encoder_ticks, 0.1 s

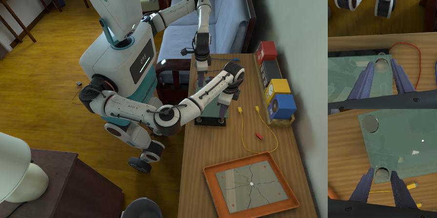R joints 91 5 -86 68 89 -94 69, 518 6 106, 0 0 -100, 11 99 0, 41. L joints 105 46 -102 124 -82 84 -84, 361 166 107, 0 0 -100, -34 94 0, 40. Torso joints 297. Base. Camera 524 -527 861, -31 50 -81, 92 37 -12
3079,2108,1066,2818,3060,983,2829,41,3243,2571,890,3460,1117,3000,1094,40,297,0,0,2048

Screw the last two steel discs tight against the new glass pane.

3084,2110,1060,2820,3068,988,2523,41,3260,2572,873,3466,1119,2987,1346,40,296,0,0,2048
